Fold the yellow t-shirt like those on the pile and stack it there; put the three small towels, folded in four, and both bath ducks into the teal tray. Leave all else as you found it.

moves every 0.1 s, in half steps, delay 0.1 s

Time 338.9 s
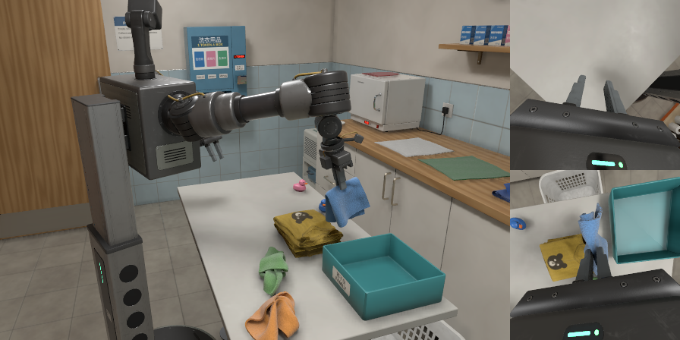C520 R567627541525597507537497407008e541543481 L456646677539587471438501421035e375562718

R531502399492508503500e472522440
R531504399490508502500e472524442
R531504402490506502500e474522452
R530506403490506502500e474522455
R528506410492506503500e478520465
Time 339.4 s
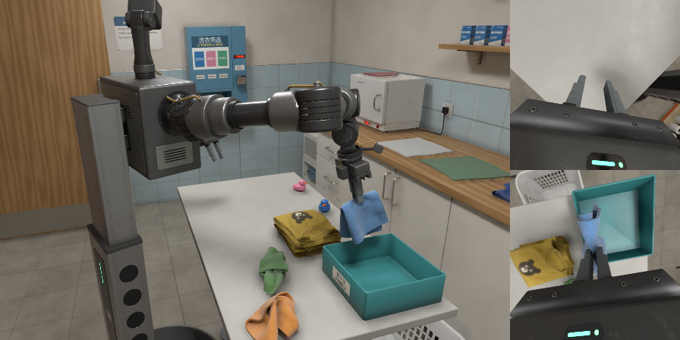C520 R575628516523597499533491406008e534549466 L456646677538587471438501421035e375562718

R526506413492506503500e481518471
R523510422489506503500
R519518426485506504500
R513538435482504507500
R509554442479504510500
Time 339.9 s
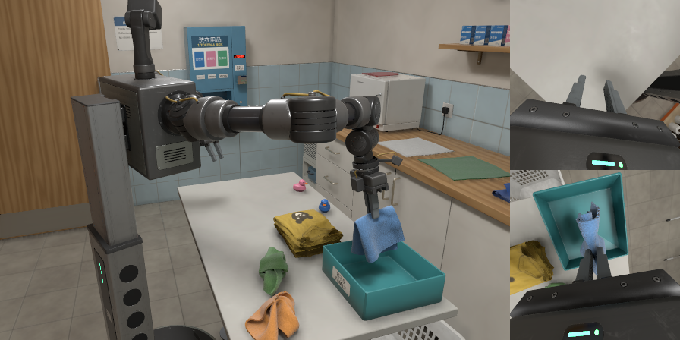C520 R580632496519598489529484406008e530553459 L456646677539587471438501421035e375562718

R505562457480504512500
R502558469482502513500
R501550482486502512500
R498544487486502512500
R500538494489502509500
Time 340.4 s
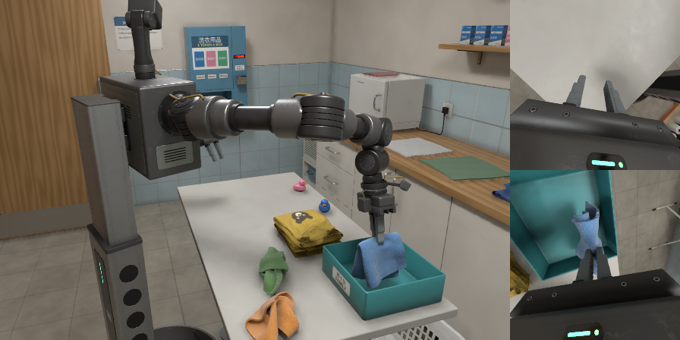C520 R581645488508596475529474408008e535554467 L456646677538588471438501421035e375562718

R500534494489502509500
R501528496493502507500e519502535
R500522497494500506500
R500512500
hold
